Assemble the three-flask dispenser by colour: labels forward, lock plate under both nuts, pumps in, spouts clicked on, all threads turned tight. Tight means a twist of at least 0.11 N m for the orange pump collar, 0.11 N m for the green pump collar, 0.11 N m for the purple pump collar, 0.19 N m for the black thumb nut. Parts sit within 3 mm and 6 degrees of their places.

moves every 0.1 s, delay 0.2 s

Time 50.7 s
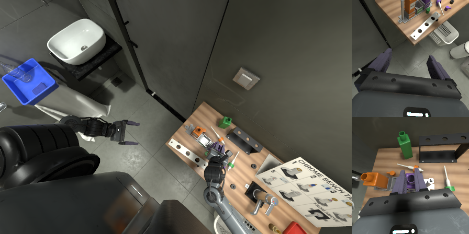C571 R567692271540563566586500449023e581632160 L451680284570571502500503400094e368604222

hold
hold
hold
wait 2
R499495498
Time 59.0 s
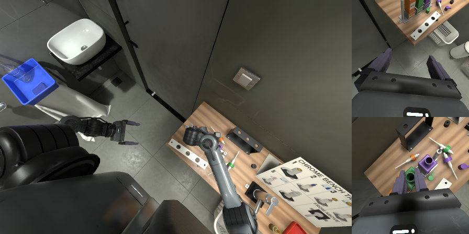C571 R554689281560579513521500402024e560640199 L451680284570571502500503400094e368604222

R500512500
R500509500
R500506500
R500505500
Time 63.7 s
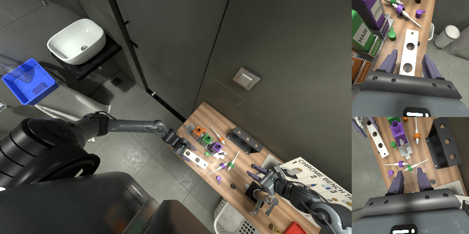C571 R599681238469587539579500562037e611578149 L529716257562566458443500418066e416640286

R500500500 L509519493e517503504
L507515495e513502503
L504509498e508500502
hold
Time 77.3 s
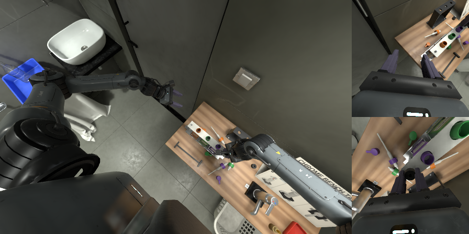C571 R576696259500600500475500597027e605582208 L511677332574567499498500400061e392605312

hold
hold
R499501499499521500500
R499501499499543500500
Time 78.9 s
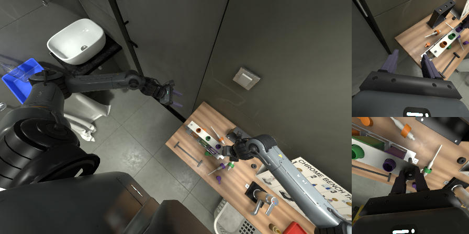C571 R576697259500600500598500478027e604597200 L511676332574567499498500400061e391604312

R501501500500551500500
R501501500500551500500
R501501500500551500500e499502498
R501501500500551500500e501498500
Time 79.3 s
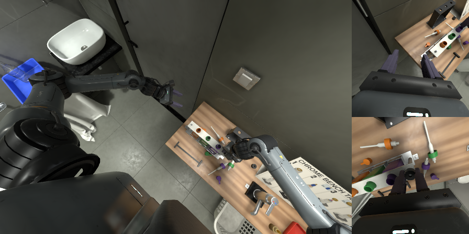C571 R576697259500600500554500416027e603602197 L511676332574567499498500400061e391604312

R501501500500551499500e500500500
R501501500500551499500e500500500
R501501499500551500500
R501501499500551499500e500499501
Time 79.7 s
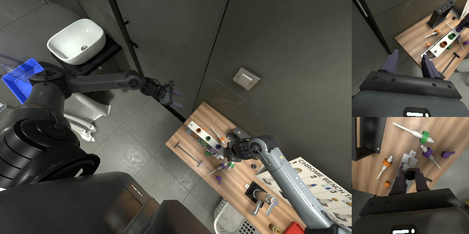C571 R575697259500600500480500402027e603603197 L511677332574567499498500400061e391605312

R501501499500551499500
R501501499500550500500e500499501
R501501499499550500500e501498502
R500501499499551500500e500500501
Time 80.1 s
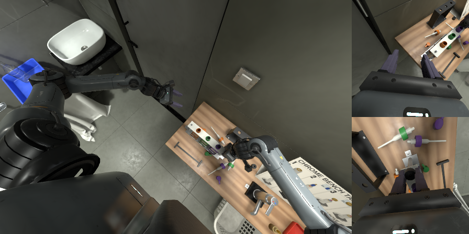C571 R576697259500600500417500444027e603603196 L511677332574567499498500400061e392605312

R500501499499551500500e500500501
R500501499499551500500
R500501499499551500500
R500501499499551500500e496508497
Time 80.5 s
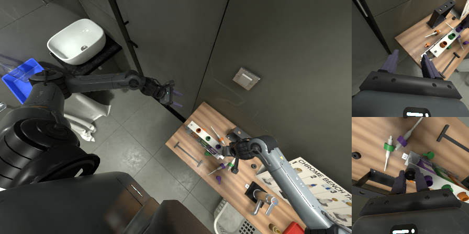C571 R576697259500600500401500517027e603602196 L511676332574567499498500400061e391605312

R500501499500551500500
R500502499500547500510
R500501499499529500500
R499501499499510500500
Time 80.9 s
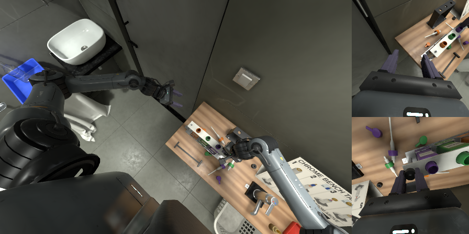C571 R576697259500600500441500581027e601606195 L511677332574567499498500400061e392605312

hold
R500500501500496500500
R500500501500478500500
R500500500500460500500e505490504
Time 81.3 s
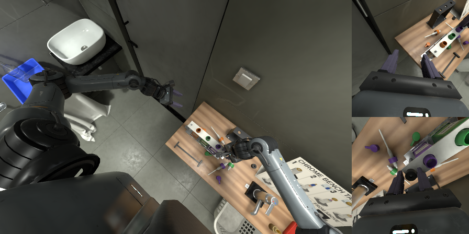C571 R576698259500600499464501593037e600608194 L511677332574567499498500400061e392605312

R500500500500451500500
R501499500500449500500
R500500500500449501500
R500500500500450501500
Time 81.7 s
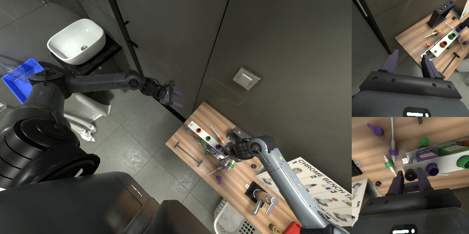C571 R576698259500600500423501564037e602605196 L511676332574567499498500400061e391604312

R500500500500450500500e504488506
R500500500500449500500
R500500500500449500500
R500500500500450500500
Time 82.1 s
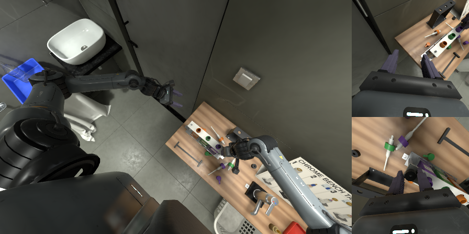C571 R576698259500600500400500493037e603600198 L511676332574567499498500400061e391604312

R500500500500450500500e502488507
R500499501500449500500
R500499500500449500500
R500500500500450500500
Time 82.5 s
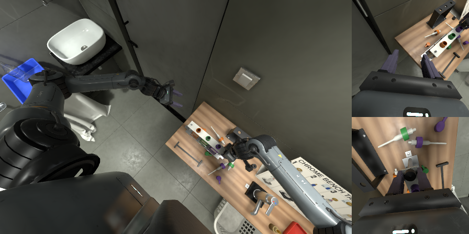C571 R576698259500600500433500426037e604596200 L511676332574567499498500400061e391604312

R500500500500450500500e501487509
R500500500500450501500
R500500500500449501500
R500500499500449500500
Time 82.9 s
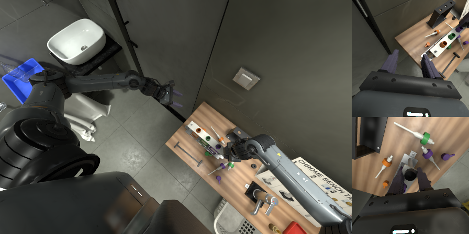C571 R576698259500600500504500400037e605591203 L511677332574567499498500400061e392605312

R500500500500450500500
R500500500500450500500e499486510
R500500500500449500500
R500500500500449500500
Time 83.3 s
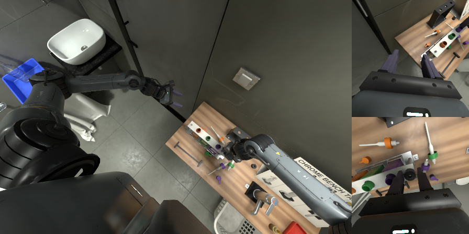C571 R576698259500600499572500431037e605586207 L511677332574567499498500400061e391605312

R500500500500450501500
R500500500500449501500e500495502
R500500500500449500500e501503497
R500500500500450500500
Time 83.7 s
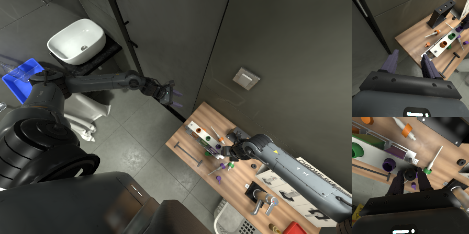C571 R576698259500600499600500510037e604580211 L511677332574567499498500400061e392605312

R500500500500450500500e500499500
R500499501500449500500e500499500
R500501499500449500500e500500500
R500500501500450500500
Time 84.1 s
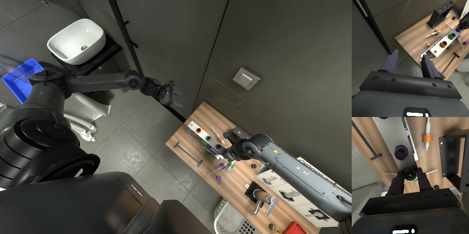C571 R576697259500600500572500570037e604580211 L511676332574567499498500400061e391604312

R500500500500450501500
R500499501500453501500
R501500500500470500500
hold
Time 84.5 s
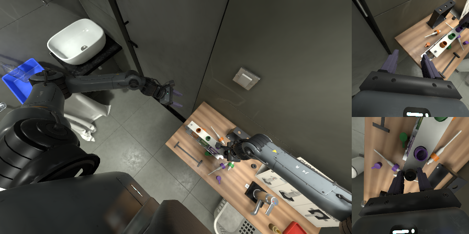C571 R576698259500600500503500600037e604577213 L511677332574567499498500400061e392605312

hold
R500500500500500500485
hold
hold
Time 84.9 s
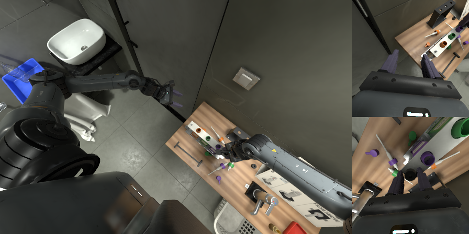C571 R576698259500600500477500597037e603575215 L511677332574567499498500400061e391605312

hold
hold
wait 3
R500500500500523500500
R500500500500545500500
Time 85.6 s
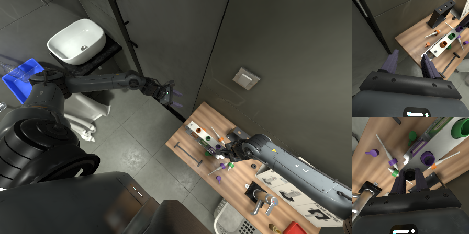C571 R576698259500600500477500597027e603575215 L511677332574567499498500400061e391605312

R500500500500553500500
R500500500500553500500
R500500500500553500500
R500500500500553500500
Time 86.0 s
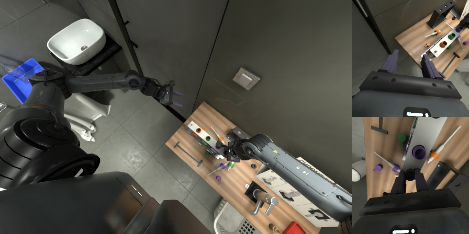C571 R576698259500600500530500595027e604580211 L511677332574567499498500400061e391605312

R500500500500553500500
R500500500500553500500
R500500500500553500500
R500500500500553500500
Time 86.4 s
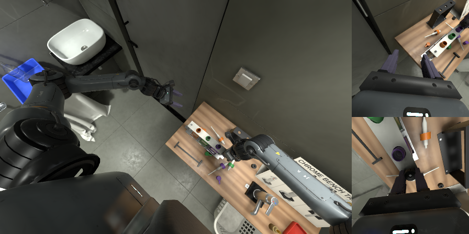C571 R576698259500600500589500545027e605587206 L511677332574567499498500400061e392605312

R500500500500553500500e499510495
R500500500500553500500
R500500500500553500500
R500500500500554500500
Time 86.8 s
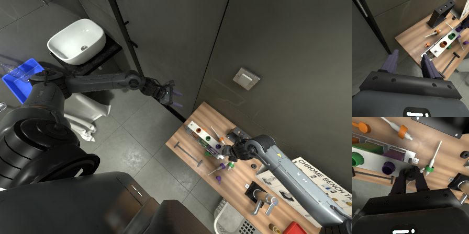C571 R576698259500600500594500467027e605592202 L511677332574567499498500400061e391605312

R500500500500553500500
R500500500500553500500
R500500500500553500500
R500500500500553500500e497508496
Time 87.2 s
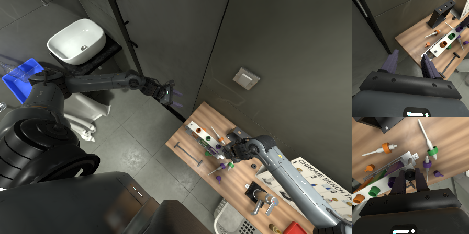C571 R576698259500600500541500409027e604597199 L511676332574567499498500400061e391604312

R500500500500553500500
R500500500500553500500
R501500499500553500500e499503499
R500500499500553500500
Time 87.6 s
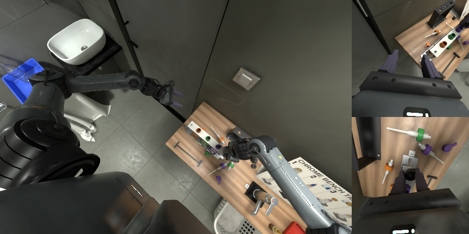C571 R576698259500600500462500407027e603602197 L511677332574567499498500400061e392605312

R500500499500554500500e500499501
R500500499500553500500e501498501
R500500499500553500500e500501500
R500500499500553500500e500500500
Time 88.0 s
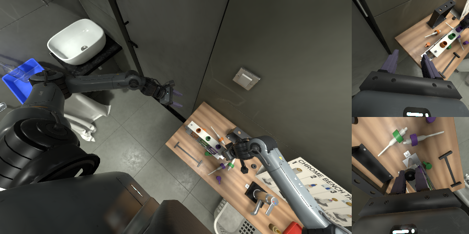C571 R576698259500600500407500464027e602603196 L511677332574567499498500400061e392605312

R500500499500553500500
R500500499500553500500
R500500499500553500500e497508496
R500500499500549500510
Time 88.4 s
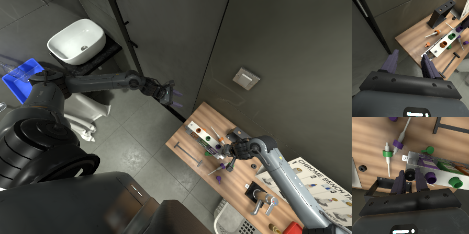C571 R576698259500600500409500542027e602604196 L511677332574567499498500400061e391605312

R500500499500531500500
hold
hold
hold
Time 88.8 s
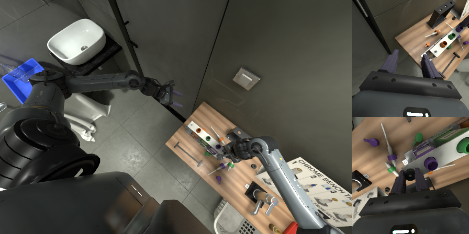C571 R576698259500600500455500589027e601607194 L511677332574567499498500400061e392605312

hold
R500500501500496500500
R500500501500478500500
R500499501500458500500
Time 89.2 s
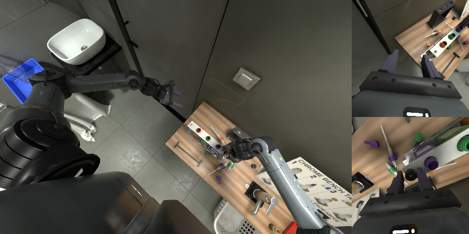C571 R576698259500600500456500590037e601607194 L511677332574567499498500400061e391605312

R500499500500448500500
R500500500500447500500e505488505
R500501499500447500500
R500500501500447501500
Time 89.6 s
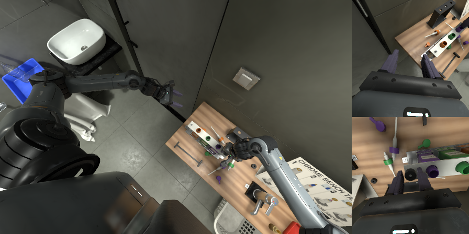C571 R576698259500600500416500555037e602605196 L511677332574567499498500400061e391605312

R500499500500447501500
R500499500500447500500e504487507
R500500500500447500500
R500500501500447500500
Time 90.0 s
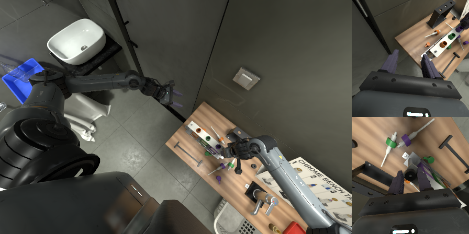C571 R576698259499600500403499477037e603600198 L511677332574567499498500400061e391605312

R500500500500447500500
R500500499500447500500e502486508
R500500500500447500500
R500500500500446500500
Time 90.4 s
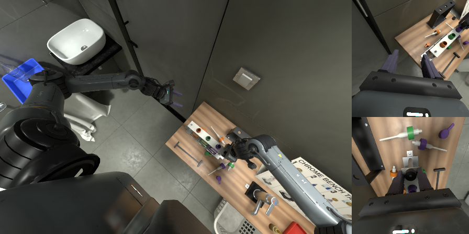C571 R576698259500600499449499414037e605595201 L511676332574567499498500400061e391604312

R500500500500447500500
R500500500500447500500e501486508
R500500500500447500500
R500499500500447501500
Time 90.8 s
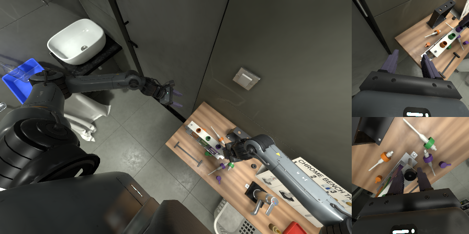C571 R576698259500600500527500404037e605590204 L511677332574567499498500400061e392605312

R500499500500447501500
R500500500500447500500e498484512
R500500500500447500500
R500500500500447500500e499494504
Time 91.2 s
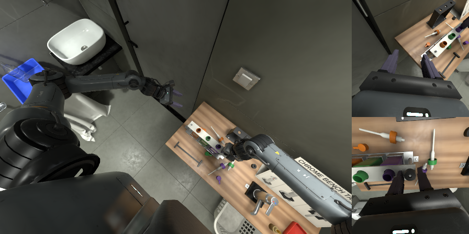C571 R576698259500600500588500453037e605584208 L511677332574567499498500400061e392605312

R500500500500447500500e501502497
R500500500500447500500
R500500501500447500500e500500500
R500500501500447500500e501501498
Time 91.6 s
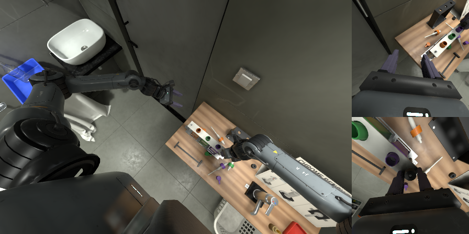C571 R576698259500600500595500531037e604581211 L511677332574567499498500400061e392605312

R500501499500447501500e501501498
R500499500500447500500
R500499500500447500500
R499500500500450500500 L500500500
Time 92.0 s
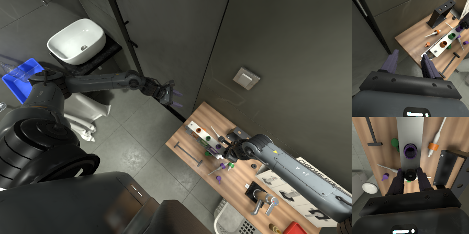C571 R572699262500600500543500590037e601581213 L507677335574567499498500400061e388605314

R501500500500469500500
R500500500
R500500500500499500500
R500500500500500500485
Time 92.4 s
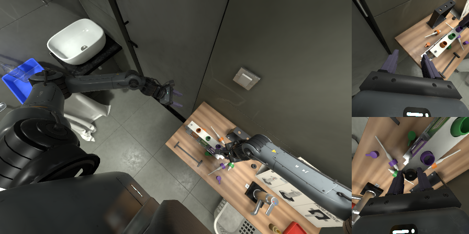C571 R576698259500600500478500598037e603576214 L511676332574567499498500400061e391604312

R500500500
hold
hold
hold
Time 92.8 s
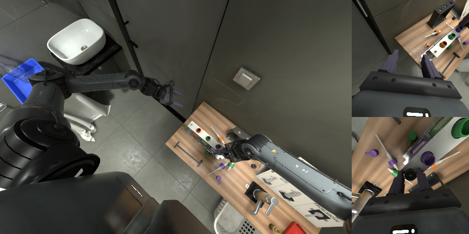C571 R576698259500600500477500597028e603575214 L511676332574567499498500400061e391604312

hold
R500500499500500500494
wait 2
R500500500500522500500
R500500500500544500500
R500500500500551500500
R500500500500551500500
